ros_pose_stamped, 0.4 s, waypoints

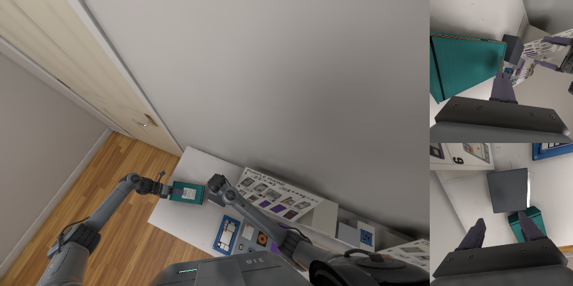R 278 -22 992, 0 0 -100, -86 50 0, 72. L 275 188 961, -21 -79 -57, -16 -55 82, 0. Base. Head -7 69. Camera 215 -7 1863, 36 -4 -93, -12 -99 0
right_pose: {position: {x: 0.2779, y: -0.0221, z: 0.9920}, orientation: {x: -0.499, y: 0.867, z: 0.001, w: 0.002}}
right_gripper: {position: 0.0721}
left_pose: {position: {x: 0.2747, y: 0.1880, z: 0.9613}, orientation: {x: 0.879, y: -0.120, z: -0.060, w: 0.458}}
left_gripper: {position: 0.0003}
base: {forward: 0.0000, left: 0.0000, turn_left: 0.000}
head: {pan: -0.122, tilt: 1.200}

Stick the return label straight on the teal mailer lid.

right_pose: {position: {x: 0.2783, y: -0.0223, z: 0.9921}, orientation: {x: -0.498, y: 0.867, z: 0.002, w: 0.002}}
left_pose: {position: {x: 0.2764, y: 0.1884, z: 0.9543}, orientation: {x: 0.879, y: -0.119, z: -0.059, w: 0.457}}
left_gripper: {position: 0.0000}
base: {forward: 0.0001, left: 0.0003, turn_left: 0.000}
